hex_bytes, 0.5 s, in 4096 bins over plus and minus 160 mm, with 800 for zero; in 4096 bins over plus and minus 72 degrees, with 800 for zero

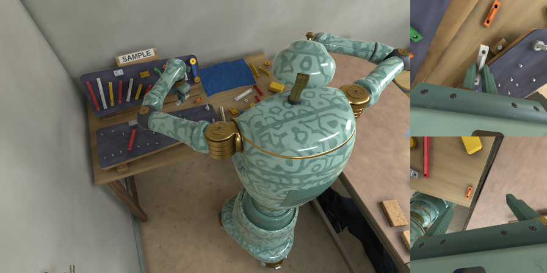R 448 944 931, -1 100 1, 62 0 79, 110. L -169 1015 889, 0 100 0, 73 0 -68, 13. Base. Camera 1120, -4 84 54, 100 5 0

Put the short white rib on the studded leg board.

8008008008008008000007E79F47B47FB8055D4FFF800800800
